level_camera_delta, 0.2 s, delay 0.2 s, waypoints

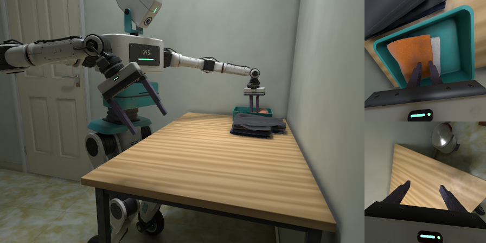R -100 160 712, 56 83 -4, -83 56 6, 100. L 486 287 1590, 10 99 8, -88 5 47, 24. Base. Camera 1120, 0 22 98, 100 -2 0

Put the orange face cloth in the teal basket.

R500500500 L500508500499498500500 B500500500
